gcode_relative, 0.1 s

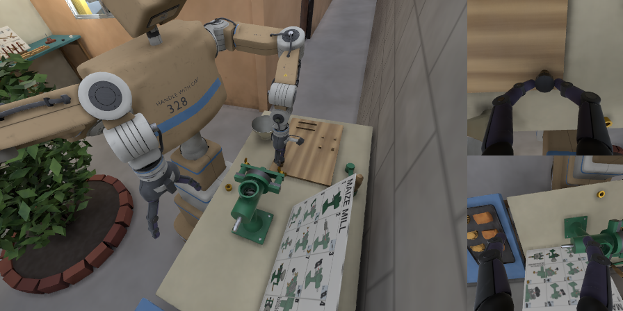R 329 -320 298, 0 0 -100, 0 100 0, 126, tips 0 -74 146, 0 74 147. L 373 138 54, 0 -1 -100, 18 -98 1, 29, tips 0 23 146, 0 -23 146. Base. Camera 656 -426 754, -48 50 -72, 81 58 -14

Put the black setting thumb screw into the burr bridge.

T2 G91 G1 X0.0 Y0.0 Z0.0 A0.0 B0.0 C0.0 S11.9
T2 M100 (thumb) 0.0 -9.0 -2.9
T2 M100 (index) 0.0 12.7 -3.8
